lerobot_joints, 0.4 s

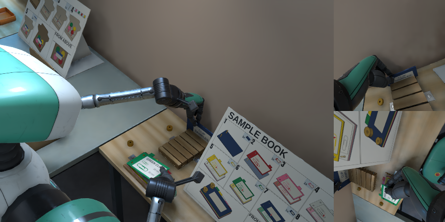R joints 10 11 -29 114 19 -70 148, 480 23 50, 53 81 -24, 8 -33 -94, 0, tips 15 39 124, 21 52 126, 4 51 124, -13 48 122, -28 49 110. L joints 61 21 -52 71 27 -58 48, 696 93 80, 12 -17 -98, -99 -7 -11, 0, tips 15 -38 125, 17 -52 126, 7 -43 74, -10 -40 66, -21 -39 60. Torso joints 220. Base. Camera -54 -510 1000, 52 52 -68, 73 -68 4
{"right_j1.pos": 10.3, "right_j2.pos": 11.1, "right_j3.pos": -29.1, "right_j4.pos": 114.5, "right_j5.pos": 18.7, "right_j6.pos": -70.0, "right_j7.pos": 147.9, "right_grip.pos": 0, "right_thumb_x.pos": 14.7, "right_thumb_y.pos": 38.8, "right_thumb_z.pos": 124.4, "right_index_x.pos": 20.6, "right_index_y.pos": 51.6, "right_index_z.pos": 126.0, "right_middle_x.pos": 3.8, "right_middle_y.pos": 51.0, "right_middle_z.pos": 124.5, "right_ring_x.pos": -12.6, "right_ring_y.pos": 47.8, "right_ring_z.pos": 121.9, "right_little_x.pos": -27.9, "right_little_y.pos": 48.9, "right_little_z.pos": 109.6, "left_j1.pos": 60.9, "left_j2.pos": 21.0, "left_j3.pos": -51.6, "left_j4.pos": 71.0, "left_j5.pos": 26.8, "left_j6.pos": -57.6, "left_j7.pos": 47.7, "left_grip.pos": 0, "left_thumb_x.pos": 14.8, "left_thumb_y.pos": -38.1, "left_thumb_z.pos": 125.2, "left_index_x.pos": 16.8, "left_index_y.pos": -51.8, "left_index_z.pos": 125.7, "left_middle_x.pos": 6.6, "left_middle_y.pos": -43.5, "left_middle_z.pos": 74.0, "left_ring_x.pos": -9.5, "left_ring_y.pos": -40.2, "left_ring_z.pos": 65.5, "left_little_x.pos": -21.2, "left_little_y.pos": -39.0, "left_little_z.pos": 59.6, "t1.pos": 219.8, "forward.pos": 0.0, "left.pos": 0.0, "turn_left.pos": 0.0}

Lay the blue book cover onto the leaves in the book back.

{"right_j1.pos": 10.3, "right_j2.pos": 11.0, "right_j3.pos": -29.2, "right_j4.pos": 114.6, "right_j5.pos": 18.6, "right_j6.pos": -70.1, "right_j7.pos": 148.0, "right_grip.pos": 0, "right_thumb_x.pos": 14.8, "right_thumb_y.pos": 41.8, "right_thumb_z.pos": 123.4, "right_index_x.pos": 20.6, "right_index_y.pos": 49.6, "right_index_z.pos": 126.0, "right_middle_x.pos": 4.1, "right_middle_y.pos": 50.1, "right_middle_z.pos": 123.8, "right_ring_x.pos": -12.6, "right_ring_y.pos": 46.8, "right_ring_z.pos": 121.9, "right_little_x.pos": -27.8, "right_little_y.pos": 48.9, "right_little_z.pos": 109.5, "left_j1.pos": 61.3, "left_j2.pos": 21.1, "left_j3.pos": -51.3, "left_j4.pos": 71.3, "left_j5.pos": 27.1, "left_j6.pos": -58.3, "left_j7.pos": 47.5, "left_grip.pos": 0, "left_thumb_x.pos": 15.9, "left_thumb_y.pos": -47.2, "left_thumb_z.pos": 122.1, "left_index_x.pos": 17.6, "left_index_y.pos": -44.8, "left_index_z.pos": 123.0, "left_middle_x.pos": 6.6, "left_middle_y.pos": -43.5, "left_middle_z.pos": 68.8, "left_ring_x.pos": -9.5, "left_ring_y.pos": -40.2, "left_ring_z.pos": 60.3, "left_little_x.pos": -20.2, "left_little_y.pos": -40.1, "left_little_z.pos": 54.5, "t1.pos": 219.8, "forward.pos": 0.2, "left.pos": -0.2, "turn_left.pos": 0.0}
